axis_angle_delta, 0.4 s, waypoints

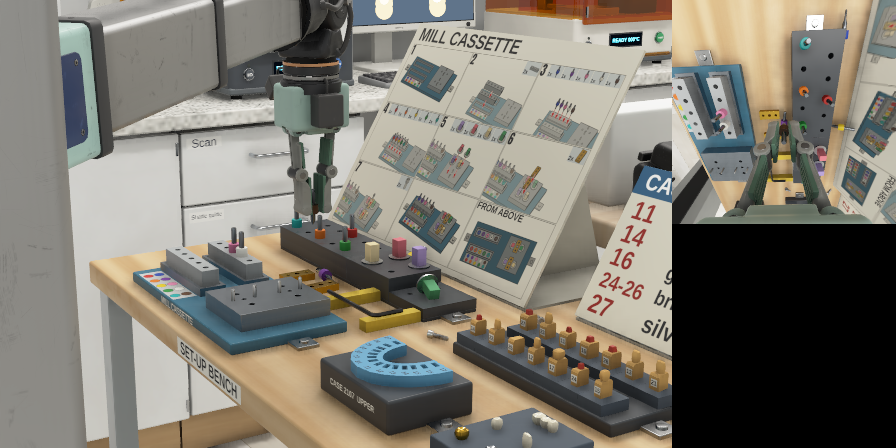R 569 -630 89, 0 0 -100, -1 -100 0, 12. Camera -529 -24 390, 84 -49 -25, -50 -86 -1

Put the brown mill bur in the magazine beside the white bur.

position: -2.7 9.3 -0.5; rotation: 0.47 0.72 0.52 0.1; gripper: 0.8
